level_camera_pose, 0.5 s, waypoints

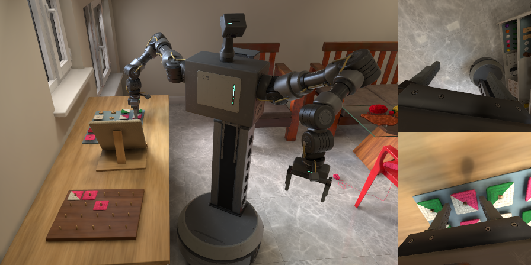R -385 915 1755, 0 100 0, 8 0 -100, 68. L 373 717 813, 0 100 0, -88 0 47, 110. Base. Camera 947, 1 51 86, 100 -1 0
R404729689500600500508500400068 L593679453500600500412500547110 B500500500

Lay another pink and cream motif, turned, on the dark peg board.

R404729689499600500508500400040
